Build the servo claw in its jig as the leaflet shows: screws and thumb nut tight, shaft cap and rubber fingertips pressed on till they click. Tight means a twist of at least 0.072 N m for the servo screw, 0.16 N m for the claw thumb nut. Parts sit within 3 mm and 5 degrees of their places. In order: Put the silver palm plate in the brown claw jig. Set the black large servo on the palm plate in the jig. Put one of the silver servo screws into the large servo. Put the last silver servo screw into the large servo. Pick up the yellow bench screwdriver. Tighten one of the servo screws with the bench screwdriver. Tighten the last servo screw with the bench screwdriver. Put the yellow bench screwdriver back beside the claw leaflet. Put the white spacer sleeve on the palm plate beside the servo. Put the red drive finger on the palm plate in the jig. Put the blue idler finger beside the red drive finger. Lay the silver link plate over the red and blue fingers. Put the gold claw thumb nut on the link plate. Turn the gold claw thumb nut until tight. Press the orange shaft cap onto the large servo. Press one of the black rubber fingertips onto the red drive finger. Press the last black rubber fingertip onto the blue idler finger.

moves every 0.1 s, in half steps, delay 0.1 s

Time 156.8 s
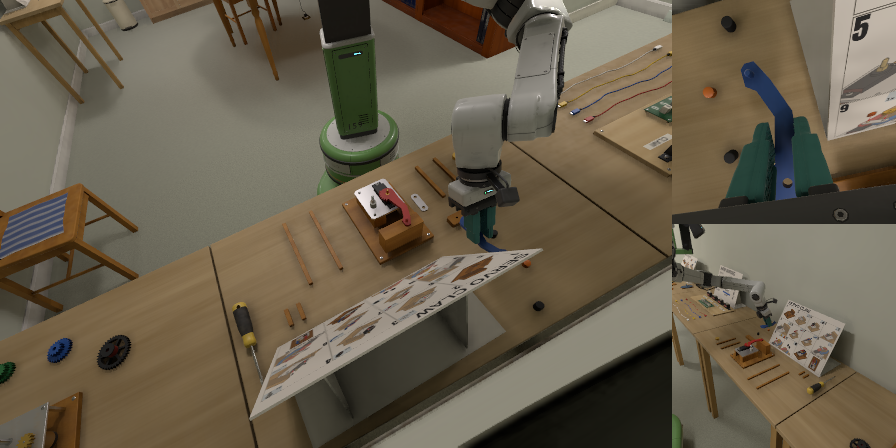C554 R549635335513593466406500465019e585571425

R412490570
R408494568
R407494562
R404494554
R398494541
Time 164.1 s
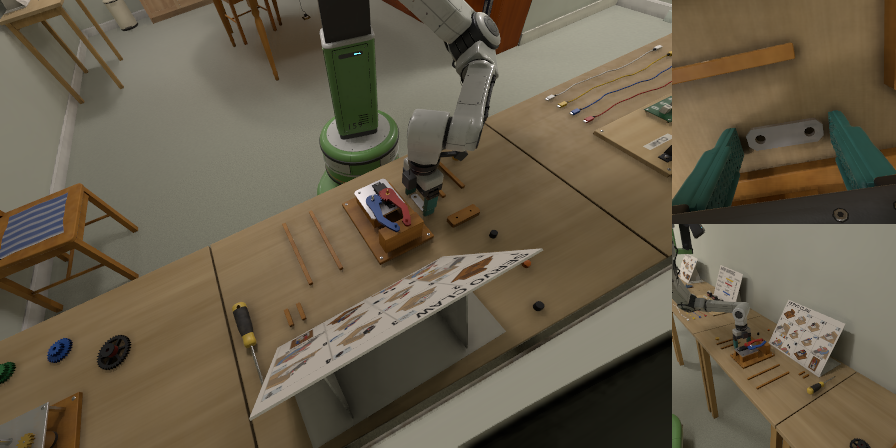C554 R532664377500600500540500408064e572601449

R500500500500500500460
R500500500500500500490
R500500500500500500490
R500500500500500500490
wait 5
R498470501500498500500
R495438503500492500500
R477420513500472500500
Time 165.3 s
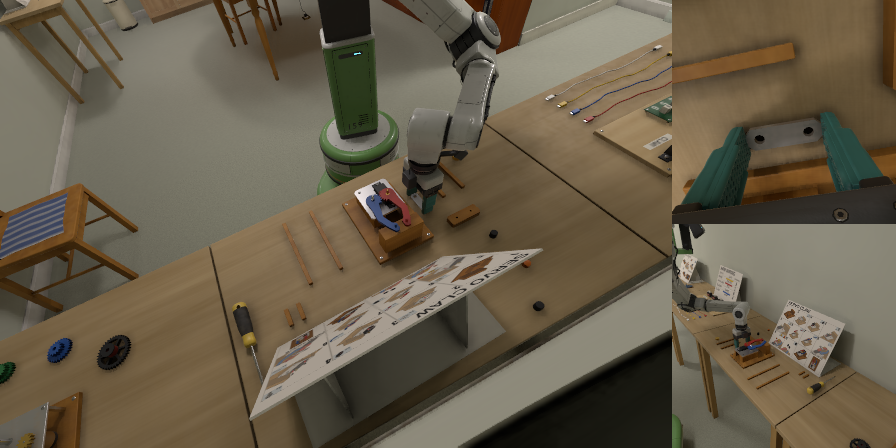C554 R532660377500600500541500409061e574600449

R458422520500450500500e508488483
R443436526500434500500e518470466
R440454525503424501500e521462452
R441466515501420502500e517462443
R445468500501418502500e514458431
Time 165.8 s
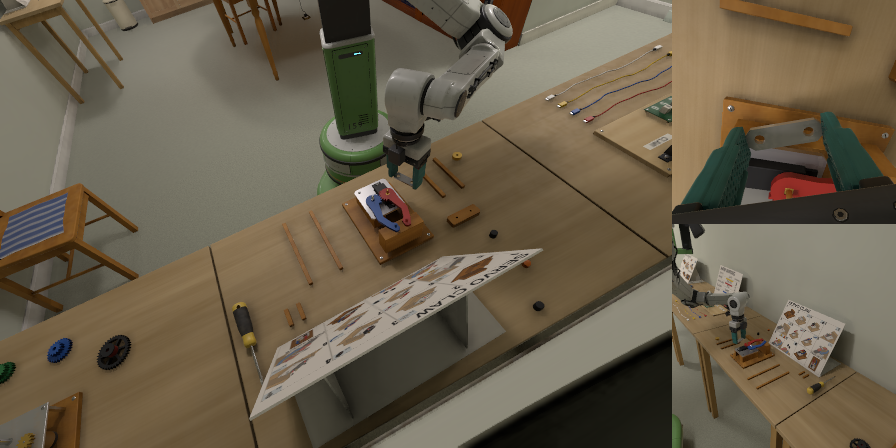C554 R520643382500600500582500443061e577593440

R454468485501418502500e504460426
R461468470501416502500e496464426
R469470456500418500500e492464426
R473476448500422500500e483480434
R481496453500436500500e478504459
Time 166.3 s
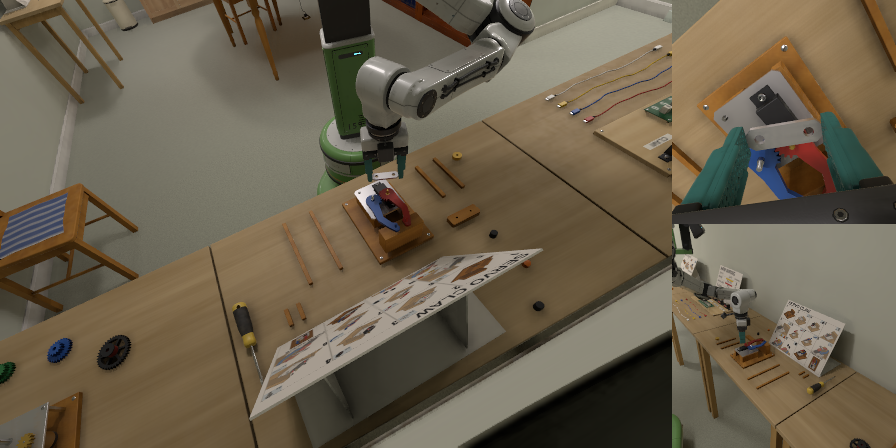C554 R509635375500600500599499513061e576584420

R487516466500454500500
R493522483500474500500
R498518494
hold
R500502500
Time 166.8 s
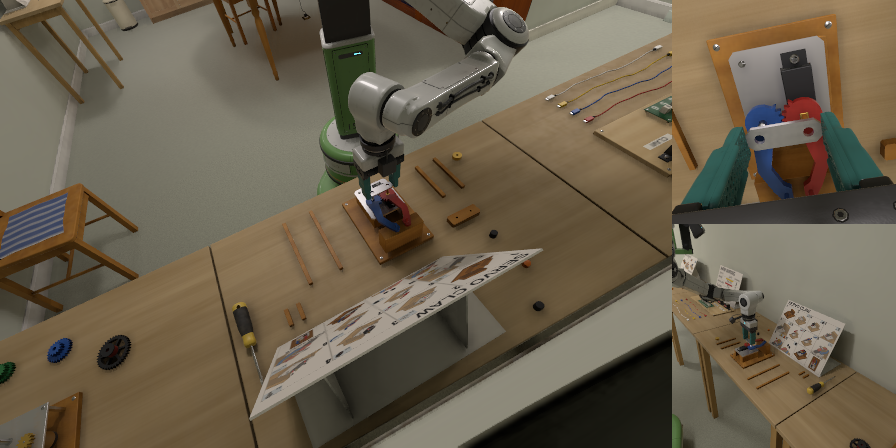C554 R507639369500600501591500542061e572588418

hold
hold
R498502501497500499500
R498506501
R500514500
R501518502
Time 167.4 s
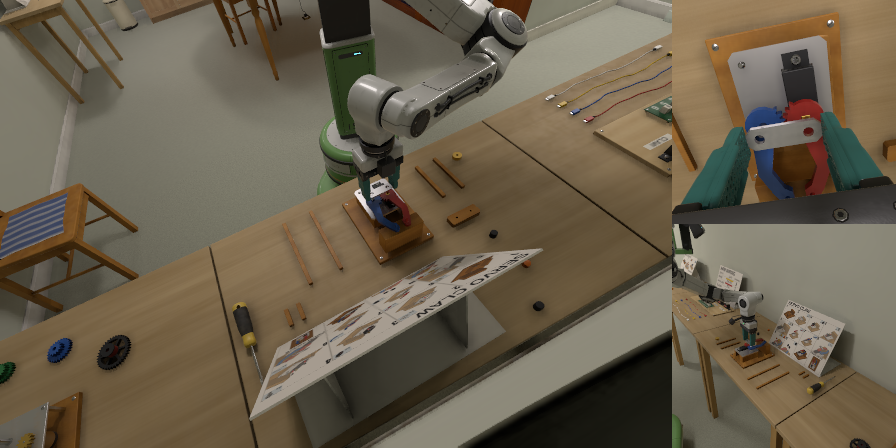C554 R506640369500600500591500541061e572589419

R501516502
R500510500
hold
hold
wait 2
R500500500501498502500
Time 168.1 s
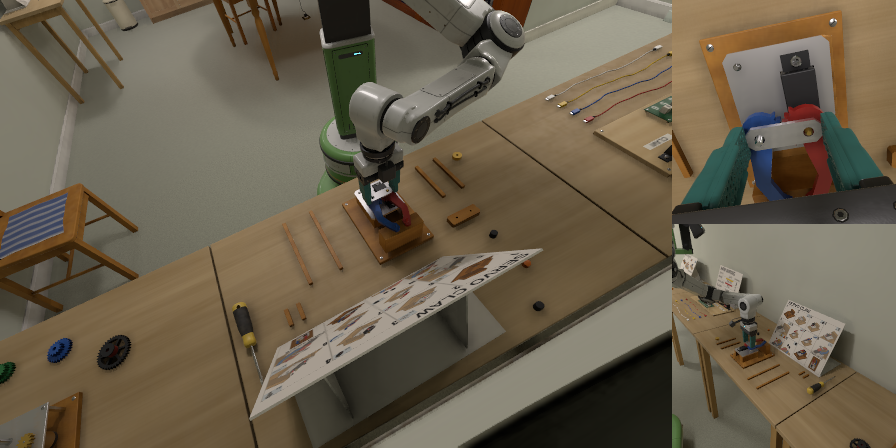C554 R506643369500600500591500541061e572590420

R500506500
R498512501
hold
R500502500
hold
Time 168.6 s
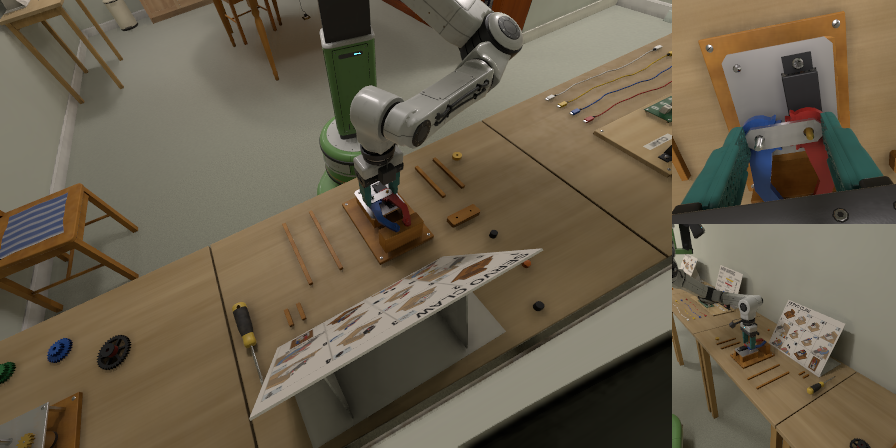C554 R506644369500600500591500542061e571591420

hold
R500500500500502500514
R500500500500502500510
R500500500500500500500
hold
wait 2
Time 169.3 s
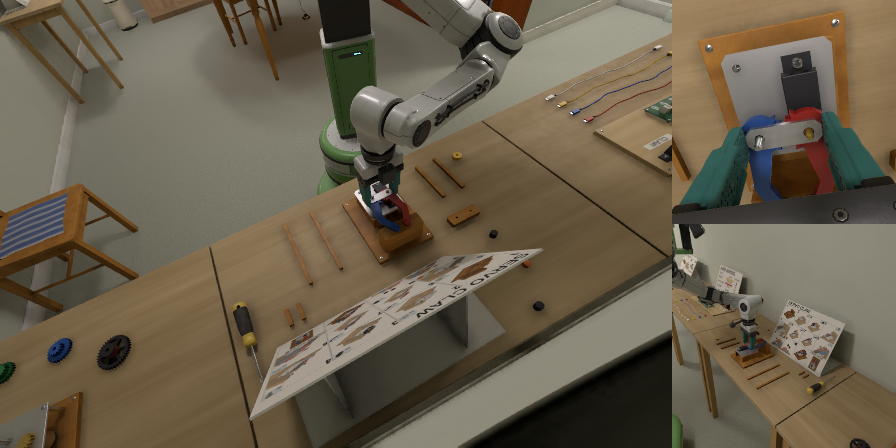C554 R506644369500600500591500542071e571591420

hold
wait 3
R506472506500498500500
R516446513500494500500
R544454533500482500500e541464533
R569482553500470500473e556460571
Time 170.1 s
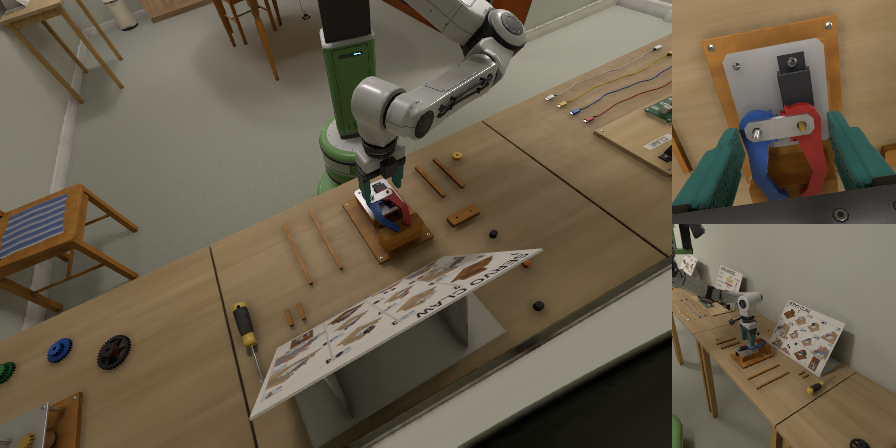C554 R509637371499600500589500545071e576587423

R583502565500466500500e551476603
R583512568500466500500e537494617
R583516565502464499500e527498621
R583516565502464499500
R583516565500466500500
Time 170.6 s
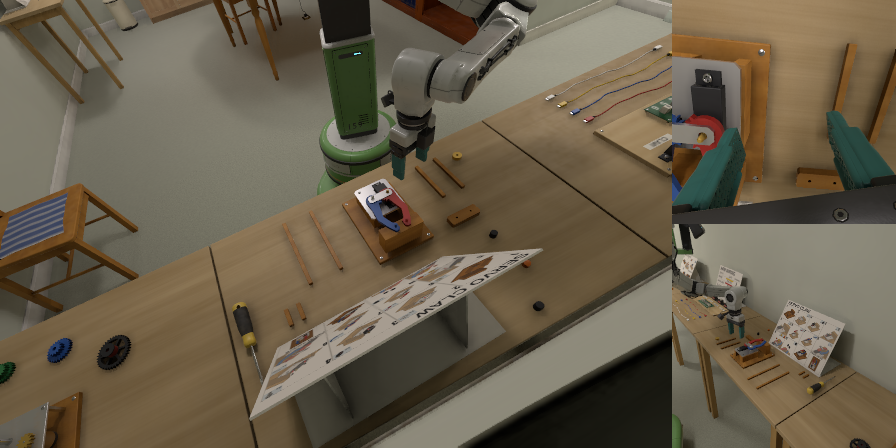C554 R531639388500600500571500571062e585584454

R583518565500466500500
R583516565502466499500
R583516565502466499500
R581520564500466500500e482480603
R575526559500468500500e477486589
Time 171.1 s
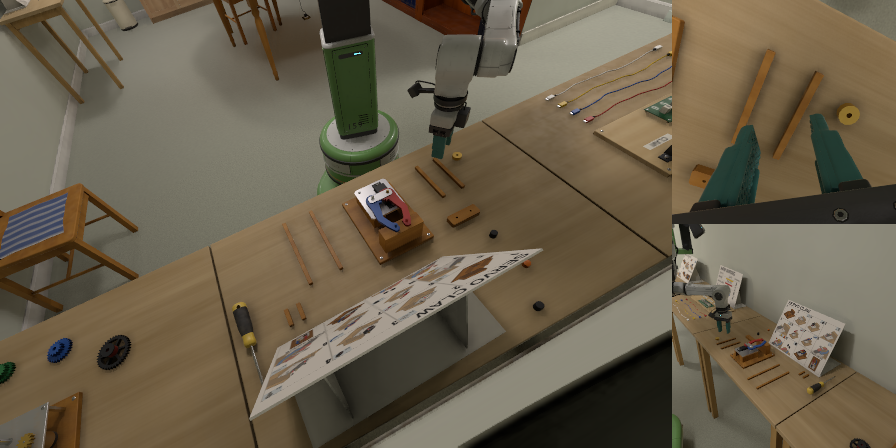C554 R553644405500600500545500589044e583580485

R560534547500476500500
R541538533500484500500
R520532516500492500500
R506522506
R500510500
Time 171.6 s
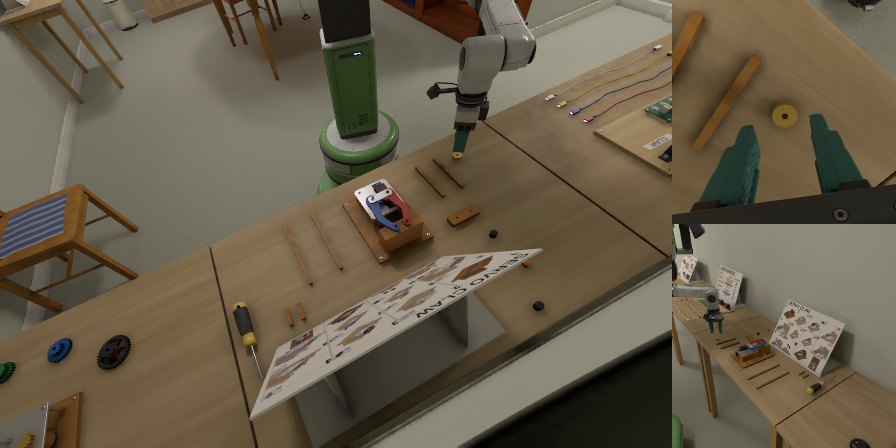C554 R564652414499600500530501595044e578581495

hold
hold
R501520497502488499500
R501538497502476499500
R499544498500482500500
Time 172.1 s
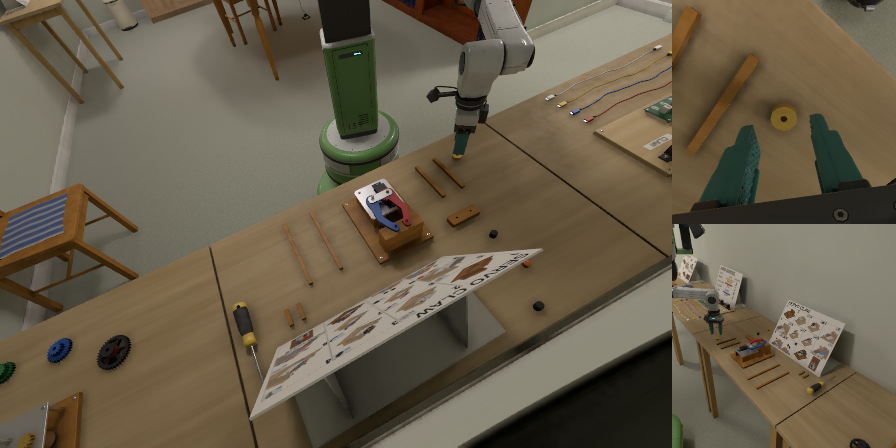C554 R565656414500600500525500597044e576585494

R501536502500492500500
R501526502
R500516500
hold
R500502500
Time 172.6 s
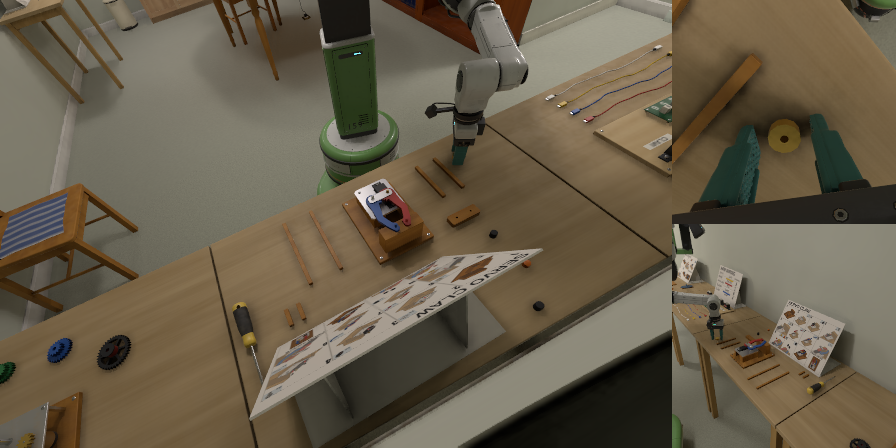C554 R565663414500600501519500598044e574588494

R500500500500500500460
R500500500500500500460
R500498500500500500460
hold
R500500500500500500460
hold
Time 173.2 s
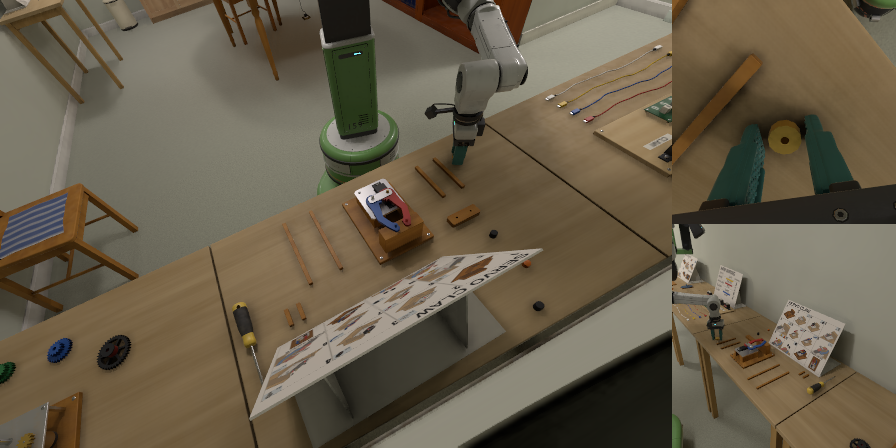C554 R565663414500600500519500598027e574588494

hold
hold
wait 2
R491470494
R477440484500498500500
R454434466500494500500
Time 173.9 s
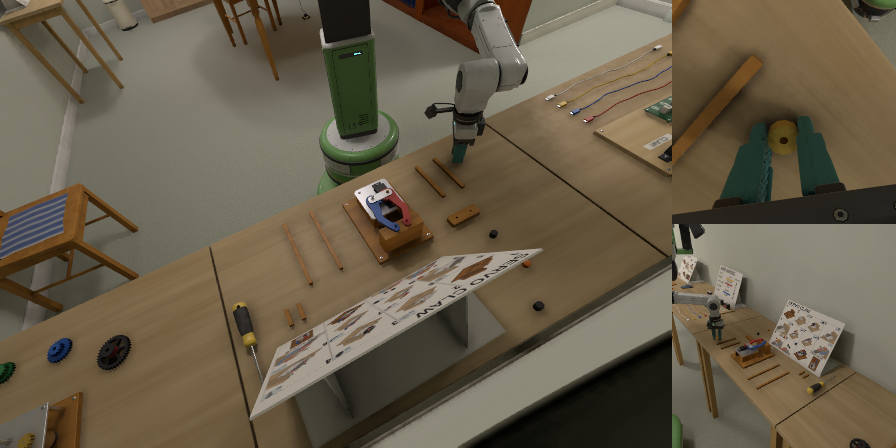C554 R563659413500600500518500598024e576587493

R431446447500490500500e518516436
R418456437500488500500
R412462436500488500500
R412468436500488500500e498536396
R412468436500488500500e513508381
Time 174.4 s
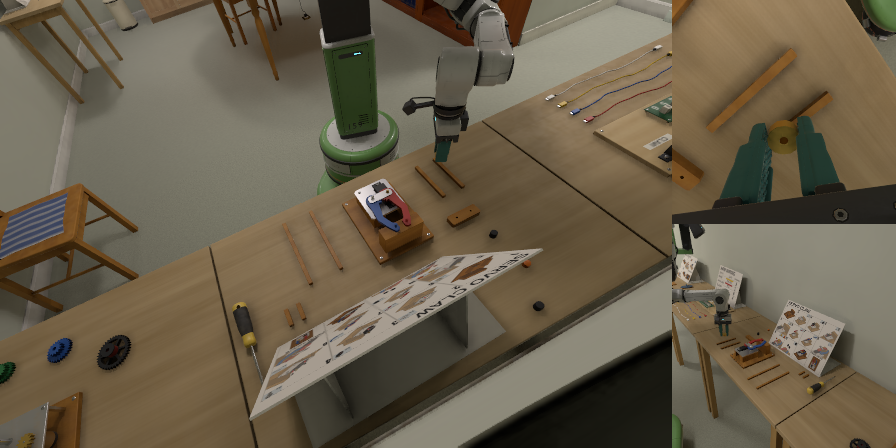C554 R544647398500600500509500600024e578594471

R412468436500488500500e525476366
R414468435500488500500e522462359
R414468435498488501500e505462358
R412468436498488501500e486474366
R414470435498486501500e466490376
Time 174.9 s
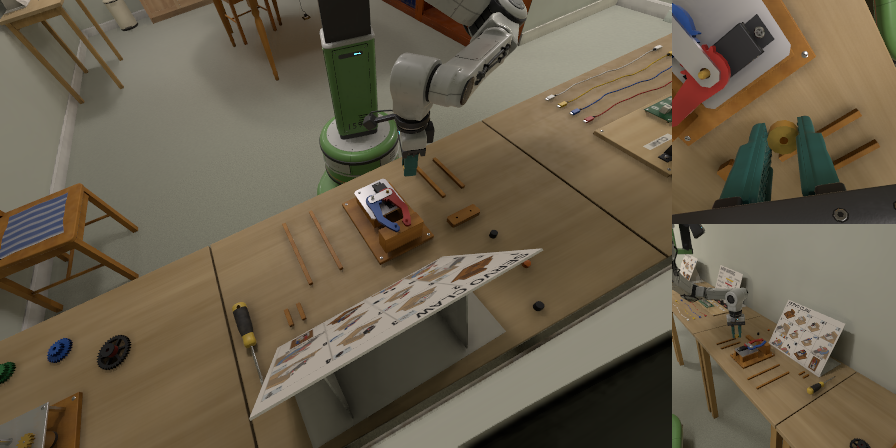C554 R521638381500600501498499600024e580587434

R416476438500488500500
R429492446500490500500
R444510458498492501500
R470520477
R490520492
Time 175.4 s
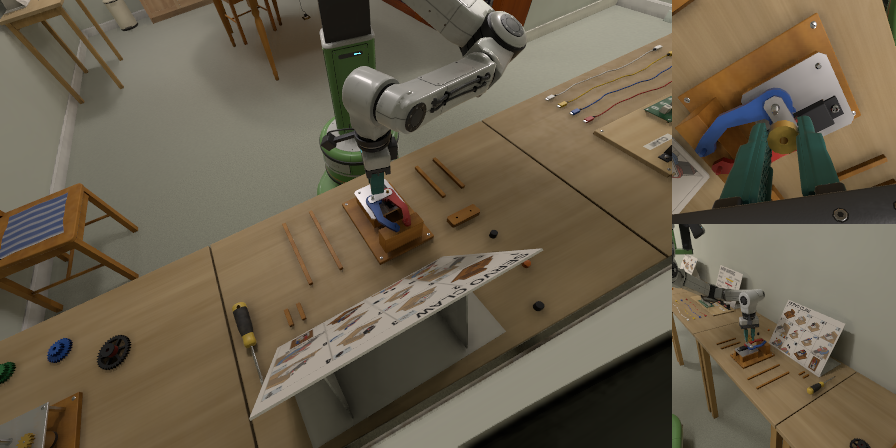C554 R502636367500600501488499599024e569590414

hold
hold
hold
R500502500
R498506501
R498510501
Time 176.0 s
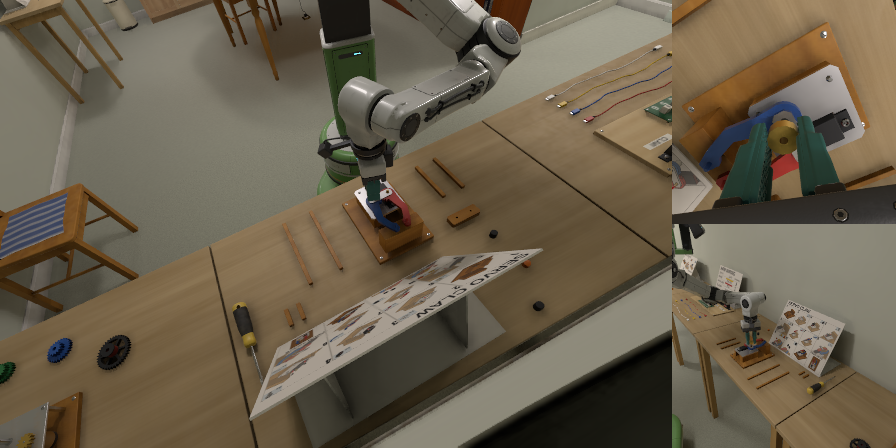C554 R502639367500600500488500599024e568591415

R501512502
R501512502
R500512500
Re501496497
hold
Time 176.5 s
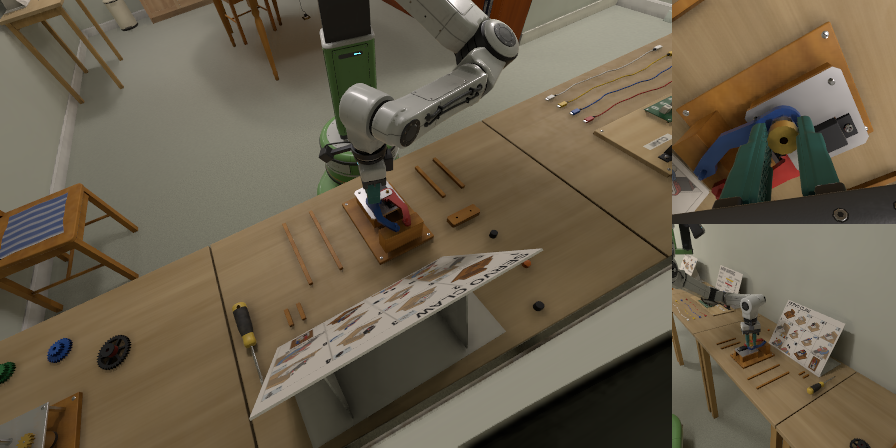C554 R502641367500600500488500599024e568592416

hold
R500502500500548500500
R500502500500596500500e518454476
R500502500500618500500
R500502500500620500500
